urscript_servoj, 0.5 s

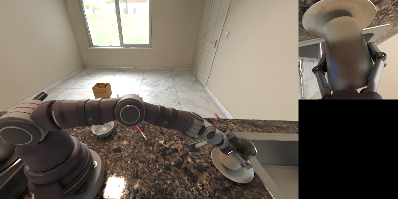R joints 32 81 -17 39 -10 10 16, 414 -301 68, 62 -45 -64, 59 81 0, 69. Camera 60 -274 408, 57 62 -54, 74 -67 0
servoj([0.5506, 1.4132, -0.3032, 0.6751, -0.1730, 0.1698, 0.2803])
rq_move(65)

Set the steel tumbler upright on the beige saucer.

servoj([0.5722, 1.5098, -0.2917, 0.5649, -0.1611, 0.1805, 0.2798])
rq_move(1)
